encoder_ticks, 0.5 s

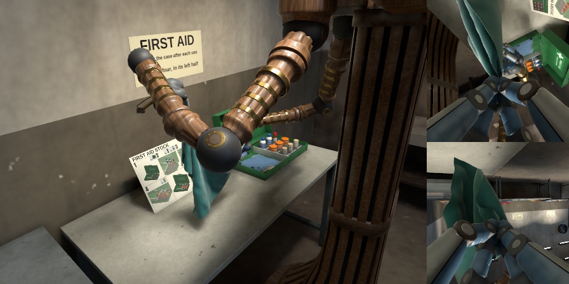R joints 67 27 -111 97 91 -61 -123, 432 128 1051, -23 89 -39, -72 11 68, 2, tips 0 -10 180, 8 3 183, -1 12 184, -11 -2 184. L joints -92 -57 104 121 100 -102 -133, 484 346 1334, -5 -58 -81, 97 16 -17, 0, tips 0 9 181, 10 0 184, 0 -10 184, -9 0 183. Torso joints 650. Base. Camera -231 1122 1678, 56 -73 -40, -81 -59 -5
2809,2359,784,3150,3085,1359,649,2,0,-10,180,8,3,183,-1,12,184,-11,-2,184,1002,1403,3235,3425,3191,887,536,0,0,9,181,10,0,184,0,-10,184,-9,0,183,650,0,0,2048

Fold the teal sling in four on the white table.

2874,2434,715,3302,3001,1384,822,0,0,17,162,-35,0,153,0,-33,153,34,0,153,1070,1419,3196,3427,3152,878,537,0,0,-20,161,-36,0,152,0,35,153,36,0,152,650,0,0,2048
